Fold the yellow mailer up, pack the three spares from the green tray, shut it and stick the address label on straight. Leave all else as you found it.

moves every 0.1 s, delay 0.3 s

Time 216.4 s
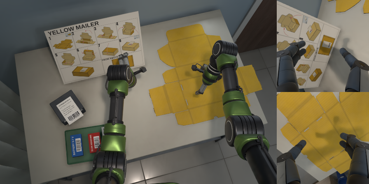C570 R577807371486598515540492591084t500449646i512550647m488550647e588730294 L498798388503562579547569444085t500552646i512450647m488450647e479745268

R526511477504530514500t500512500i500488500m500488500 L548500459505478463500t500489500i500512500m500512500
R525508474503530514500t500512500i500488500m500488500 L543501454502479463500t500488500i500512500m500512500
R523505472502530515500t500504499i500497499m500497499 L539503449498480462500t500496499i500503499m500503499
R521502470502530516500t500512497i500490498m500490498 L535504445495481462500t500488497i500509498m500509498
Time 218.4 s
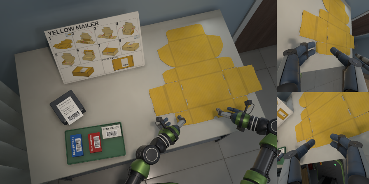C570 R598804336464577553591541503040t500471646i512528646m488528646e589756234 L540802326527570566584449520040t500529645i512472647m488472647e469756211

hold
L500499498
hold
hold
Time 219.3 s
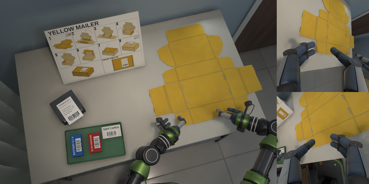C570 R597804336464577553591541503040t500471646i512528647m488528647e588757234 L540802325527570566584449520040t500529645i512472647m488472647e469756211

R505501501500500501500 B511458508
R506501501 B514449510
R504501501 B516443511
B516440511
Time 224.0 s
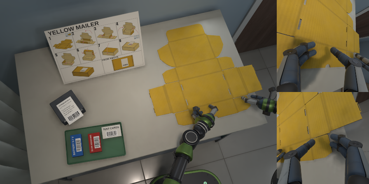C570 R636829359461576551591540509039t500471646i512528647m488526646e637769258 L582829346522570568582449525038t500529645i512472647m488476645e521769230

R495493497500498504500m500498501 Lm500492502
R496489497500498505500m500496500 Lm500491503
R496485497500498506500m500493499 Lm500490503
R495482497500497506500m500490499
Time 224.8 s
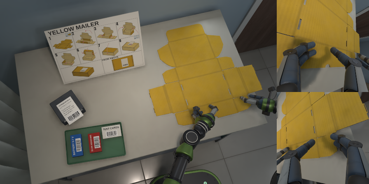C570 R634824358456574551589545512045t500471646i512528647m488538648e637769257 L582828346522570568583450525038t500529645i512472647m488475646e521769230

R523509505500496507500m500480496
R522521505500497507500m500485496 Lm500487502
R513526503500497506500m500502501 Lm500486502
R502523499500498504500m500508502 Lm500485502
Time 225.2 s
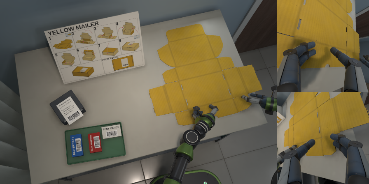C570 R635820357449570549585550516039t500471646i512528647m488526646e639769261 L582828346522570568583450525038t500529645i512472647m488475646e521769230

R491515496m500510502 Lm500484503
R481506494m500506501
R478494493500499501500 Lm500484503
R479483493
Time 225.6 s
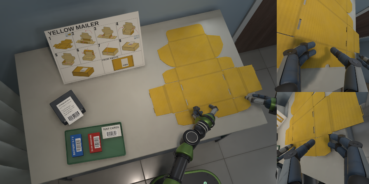C570 R639827358443566548581556519038t500471646i512528647m488524646e643767267 L582828346522570568582450526038t500529645i512472647m488474646e521769230

R476476492500498503500 Lm500484502
R472471491501497505500m500488499 Lm500484502
R466473489501497506500m500483499
R460479487500496507500m500480498
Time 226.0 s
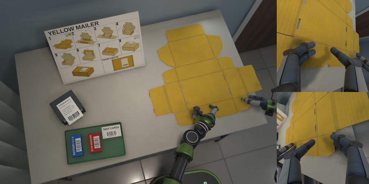C570 R634825357443566548581556520046t500471646i512528647m488539647e640768262 L583828346522570568583450525039t500529645i512472647m488473647e521769230

R457490486499496508500m500476498
R455500487499496508500m500477497 Lm500488503
R459511488499497507500m500483499 Lm500489503
R468513492 L500505499m500489503
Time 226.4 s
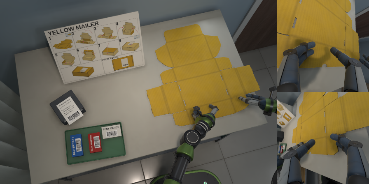C570 R625816354439563547578558523044t500471646i512528647m488536646e636769257 L582828345521570568583450525041t500529645i512472647m488470646e521769230

R476518493m500496500 L496492498499500499500
R482521494m500501501 L489476496498499501500m500488503
R488521496m500505501 L473473493498498502500
R492520497m500507502 L456479488497497503500m500499500
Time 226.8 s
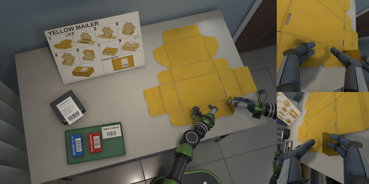C570 R612819351434560545574563525034t500471646i512528647m488516645e634769254 L582828345521570568583450526040t500529645i512472647m488471646e521769229

R495516497m500508502 L443492484497496504500m500509498
R497512498m500510502 L438499483497496504500m500511498
Rm500509501 L437503483497496504500
Rt500501500 L439504484497497504500
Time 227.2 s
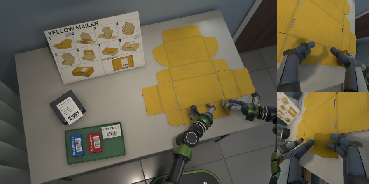C570 R609825350433559545573564525037t500469646i512528647m488519645e635769254 L573821343519573566583453529045t500529645i512472647m488461649e519768221

Rm500504500 L454503487m500502499
R500500499t500501500 L473501492499498503500
Rm500501500
Rm500499500
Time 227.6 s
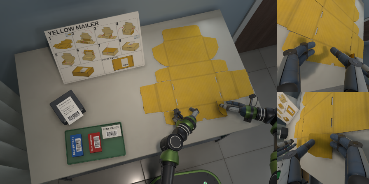C570 R608828350433559545573564525040t500470646i512528647m488528646e635769255 L553822339513576564584457533040t500529645i512472647m488471647e522767213

hold
L500500499500500500500
hold
hold
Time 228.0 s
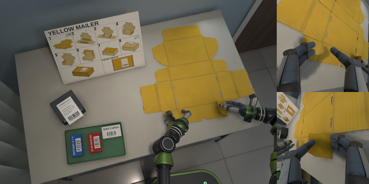C570 R608828350433559545573564525040t500471646i512528647m488528646e635769255 L548822338511576564585459534040t500529645i512472647m488472646e522766212

hold
hold
R500500500 L500500501
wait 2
R500500500
Rt500501499
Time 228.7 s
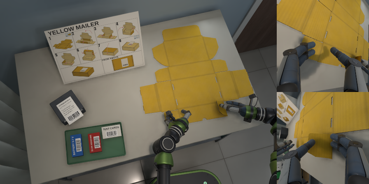C570 R608828350433559545573564525039t500471646i512528647m488528646e635769255 L548823338511576564585459534040t500529645i512472647m488472646e522766213

hold
Rm500501500
hold
Rt500499500 L493499499500501500500
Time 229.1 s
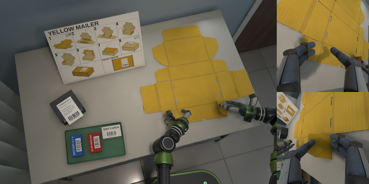C570 R608828350433559545573564525039t500472645i512528647m488527646e635769255 L549823338511576564585459534040t500529645i512472647m488472646e522766213

R500501499 L478499500500503500500
Rt500499501 L465502501500504500500
L461511501500505500500
R499501499m500502501 L467519501500505500500
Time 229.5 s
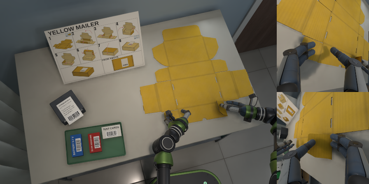C570 R608828350433559545573564525039t500471645i512528647m488527646e635769255 L547823338512576564585459533040t500529645i512472647m488472646e523766213

L480520501
Rm500503501 L492517501
L501510500
L507505501
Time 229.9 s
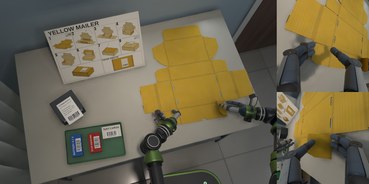C570 R608828350433559545573563525039t500471646i512528647m488526646e635769255 L536827339515576563586459529040t500529645i512472647m488472646e527767217

Rm500504501 L512502501
L514501502
L513501501m500498501
Rm500505501 L509499501m500498502
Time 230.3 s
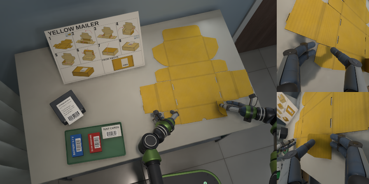C570 R608828350433559545573563525039t500471646i512528647m488527646e635769255 L537829340515576563587459528039t500529645i512472647m488474646e527768218

L506496499500501498500m500499502
L504493499501502497500m500501501
L503490499502502496500m500503500
Rm500505501 L503486499502502496500m500505500
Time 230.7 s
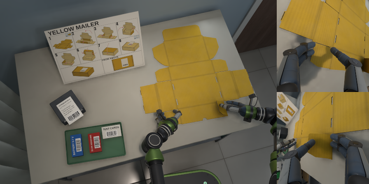C570 R608828350433559545573563525039t500471646i512528647m488527646e635769255 L540829340515576563587460528041t500529645i512472647m488469647e526768218

L504482499503502496500m500507499
L506480499503503495500m500509499
L508479500503504495500m500511498
Rm500505501 L504482499503504494500m500512498
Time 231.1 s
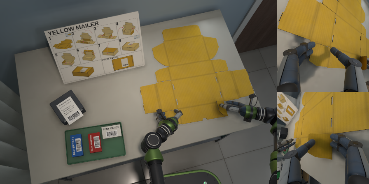C570 R608828350433559545573563525039t500471646i512528647m488527646e635769255 L540825340519575564586456526043t500529645i512472647m488465648e527768217

L491490496504504494500m500513497
Rm500505502 L479501494504503494500m500514497
L475516493504503495500m500511497
L481524495503503495500m500499500
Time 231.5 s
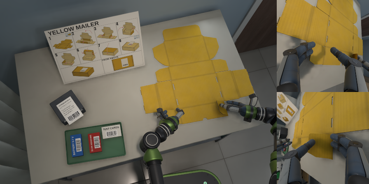C570 R608828350433559545573563525040t500471646i512528647m488528646e635769255 L541819340526571565585451521041t500529645i512472647m488470647e527767217

L492525497502502496500m500494501
L504520500502502497500
Rt500499500m500506501 L515511502
L521501503
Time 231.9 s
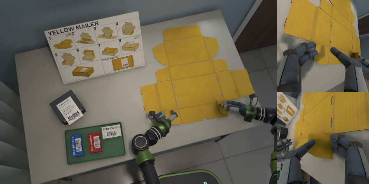C570 R608828350433559545573563525039t500471646i512528647m488527647e635769255 L535825338532567567582445516037t500529645i512472647m488476646e529768221

L521488503501501499500
L521478502501501498500
L524472503502502497500m500507500
L530471504502503495500m500512499
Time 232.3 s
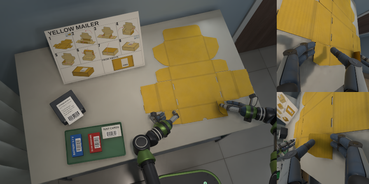C570 R608828350434559545573563525040t500471646i512528647m488528647e635769255 L540827339533566567582444514043t500529645i512472647m488466647e528768221

L537476506503503494500m500517499
Rm500500501 L542484506503504493500m500522498
Rt500502500i500499500m500498500 L544495507503504493500m500527498
Rt500506499i500496499m500494499 L542505508503503493500m500524497
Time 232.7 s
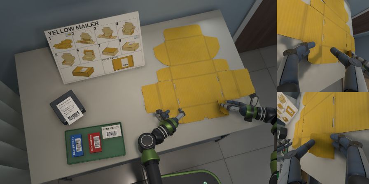C570 R609827351434560546574562526043t500470646i512528647m488534647e635769255 L547818340536564568581442512048t500529645i512472647m488455647e527768219

Rm500494499 L536514506i500491503m500519497
R498498499499501501500 L529517505m500509499
R503482501499503497500i500498500 L521518503m500503500
R511469503499505492500t500499500i500500501m500502501 L515520502m500498501
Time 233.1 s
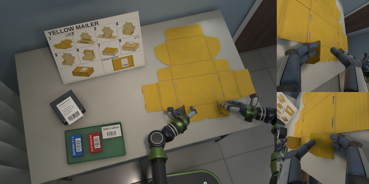C570 R609828350434560545574562525035t500474645i512525646m488528646e635769255 L560817342542560568578438507034t500529645i512474646m488481645e524768221

R520462506499507488500t500495501i500504501m500500501 L510520500i500501500m500495501
R528465509498509485500t500494501 L506518500i500501500m500492502
R534471512498510484500t500496501 L503513500m500491502
R533478512498509485500 L500504500499499501500m500490502
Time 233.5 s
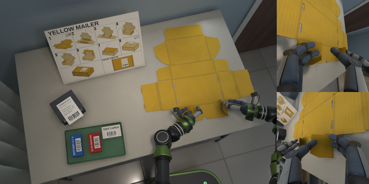C570 R611821352440565547579558521034t500475645i512525646m488529646e633769251 L566824343543559568577436507034t500529645i512472647m488484645e523769224

R524486508 L495487499497497505500m500491501
L487472498495495508500m500491501
L478464496493493511500m500493501
L470465495492491512500m500495500
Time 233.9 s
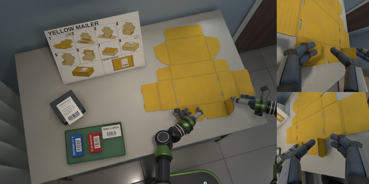C570 R622814355456574550589545512040t500471646i512528647m488528647e633769249 L567826343541560568578437508038t500529645i512472647m488475646e523769225

L463471495491490513500m500499500
R496502498502500497500 L465481495493491515500i500499500m500502500
R488508495507500490500 L476495497497495520500m500503500
R479514491511500483500 L490507497501500525500
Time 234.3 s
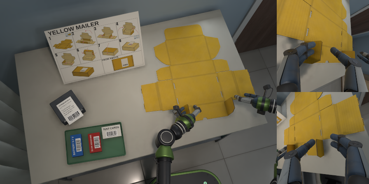C570 R623813355457575550589544511040t500471646i512528647m488528647e633769249 L558816342528570566584449519041t500529645i512473647m488469647e523768218

R472517488515500478500 L499515498503503528500
R470518487516500476500 L503518498504504529500
R470519487517499476500 L504519498505504529500
R474517488515499479500 L504517498504504526500
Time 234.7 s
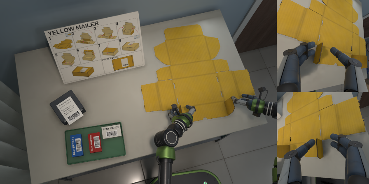C570 R618817354468576557595529514040t500471646i512528647m488528647e631769241 L552816342508575565593471523040t500529645i512472647m488471647e522767216

R483511491510499486500 L503511499503503517500
hold
R498501498502500497500
hold
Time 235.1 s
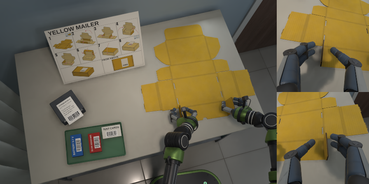C570 R610822351486572568598503517040t500471646i512528647m488528647e633767231 L553822341489571569598497518040t500529645i512472647m488472647e519767218

hold
R502497499497499508500 L500505499496498502500
R504494500493499517500 L501510499493496505500
R507491501491499523500 L502514499490495506500
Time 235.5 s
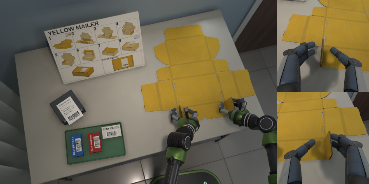C570 R609823351488571570599500517040t500471646i512528647m488528647e633767230 L553822342488571570599500517040t500529645i512472647m488472647e519767218

R507490501490499526500 L501516500489494507500
R508489501490498526500 L501516499488494507500
R507490501489498526500 L501516499489494507500
R507490501489498526500 L501516499492495505500
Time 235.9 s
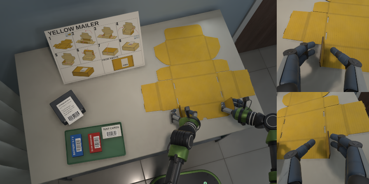C570 R610821351473572564596521517040t500471646i512528647m488528647e631768234 L553826341481576563597507521040t500529645i512472647m488472647e519768222

R505491500490498525500 L500515499495497502500
R498492498493497521500 L500511499
R489494496497496515500 L499507498
R477498495500496510500 Lt500503501
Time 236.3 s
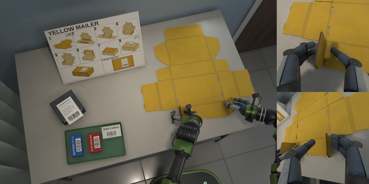C570 R612818351451567555585550515040t500471646i512528647m488528647e631769242 L553831341473580554595515526039t500528645i512472647m488472647e520769228

R470503494501497507500 L498506497499500501500
R468509493501498504500
R471515493 Lt500505502
R476519495
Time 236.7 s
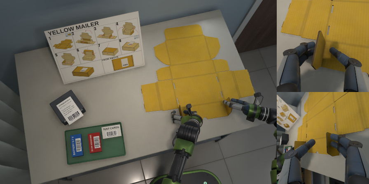C570 R607816350439560552576562517040t500471646i512528647m488528647e632769244 L554831341473580554595514526038t500526645i512472647m488472647e521769228

R482521496 Lt500506502
R488521498
R493519498 Lt500506502
R496515499 Lt500507502
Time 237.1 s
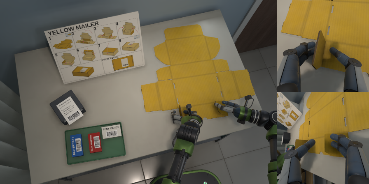C570 R598822348438559551575563518040t500471646i512528647m488528647e632769243 L554831341473580554595514526038t500527645i512472647m488472647e520769228

R498510499
R498507499m500501500
R498503499499500500500m500504501 Lt500508502
R502490500498502497500
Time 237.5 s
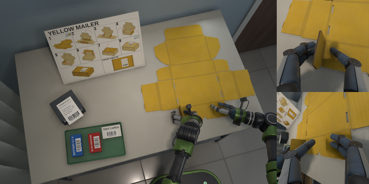C570 R597826348438559552575563519038t500471646i512528647m488525646e632769245 L553831341473580554595514526039t500527645i512472647m488472647e520769228

R508475501497504493500m500507502 L499506498
R518465505497507488500m500507502 L499502499501502499500t500509502
R526464507498508485500 L499496500504504498500
R529473507502507480500m500501500 L500491500506505497500
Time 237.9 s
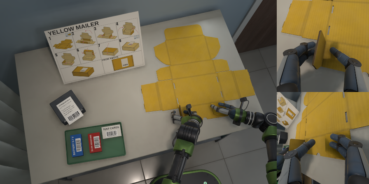C570 R598824348440562552577561517039t500471646i512528647m488527646e632769243 L553831341473580554595514526039t500527645i512472647m488472647e520769227

R527483506508504476500m500498500 L500486502508506496500t500507501
R522497504512502472500 L500483502509506495500t500499499
R515509502514500471500 L500482501509506495500t500495499
R507519499515500470500 L500482501509505495500t500494499
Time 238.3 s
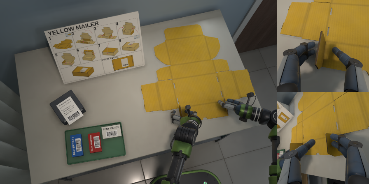C570 R606815350458572556589544511041t500471646i512528647m488530647e631769237 L553829342478578559597510522047t500535647i512472647m488472647e520769225

R501523498514499471500 L500483501509505495500
R499518497511499479500 L500487501
L500493500504502498500
hold
